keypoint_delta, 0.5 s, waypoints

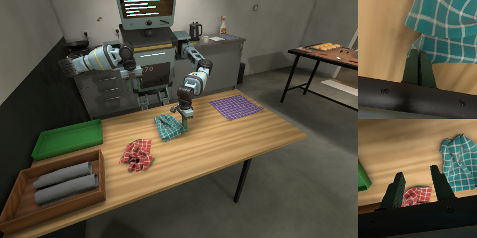R -273 430 905, -1 100 4, 94 0 34, 42. L 9 624 797, -5 100 -2, -43 0 90, 3. Base. Camera 681, -2 59 81, 100 4 0

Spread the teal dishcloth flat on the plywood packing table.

R542497501501500500501500500 L554500490496500502505500496 B500500500
